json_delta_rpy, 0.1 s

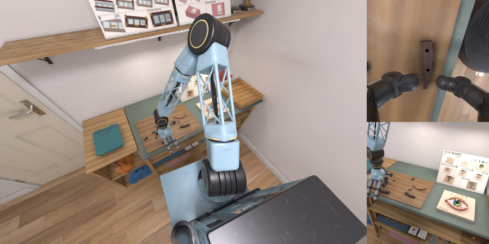R 489 138 48, 0 0 -100, -97 -26 0, 22, tips 0 -24 158, 30 124 157, 0 21 161, -30 125 157. Camera 8 177 903, 55 -21 -81, -36 -93 0

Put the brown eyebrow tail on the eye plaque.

{"arm": {"position": {"x": -0.1, "y": 0.1, "z": -6.1}, "grip": 0.15}}
